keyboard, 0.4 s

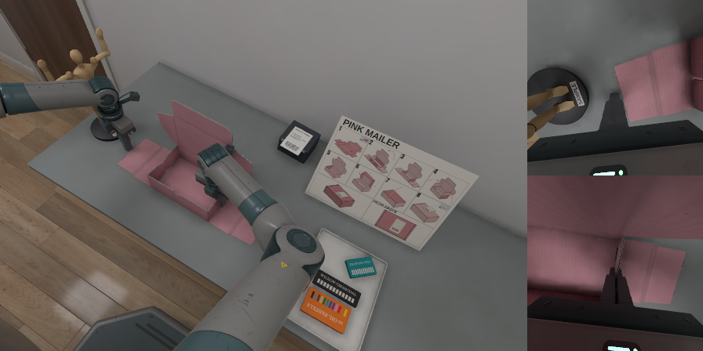R -53 896 464, 4 100 5, 86 -1 -51, 2. L -404 906 677, 0 100 0, 78 0 -62, 0. Base. Camera 918, 8 84 54, 100 -10 0

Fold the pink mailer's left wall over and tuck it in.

R> x2 L> d6 r3 s4 i3 l2
